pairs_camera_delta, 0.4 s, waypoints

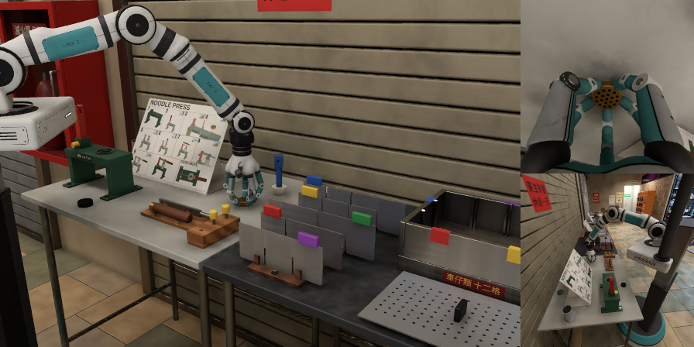R -52 81 1655, 2 95 32, -52 -26 81, 41, tips 0 -29 146, 27 -9 146, 16 23 146, -17 24 146, -28 -8 146. Base. Camera 615, -2 -95 -31

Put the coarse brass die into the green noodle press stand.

position x=-8 y=-25 z=-5 rotation rx=+0.0 ry=-0.5 rz=-0.1 grip=-15 thumb thumb_x=+0 thumb_y=+24 thumb_z=-13 index index_x=-31 index_y=+10 index_z=-20 middle middle_x=-20 middle_y=-28 middle_z=-21 ring ring_x=+19 ring_y=-27 ring_z=-20 little little_x=+34 little_y=+10 little_z=-21 | base forward=+0 left=+0 turn_left=+0.0
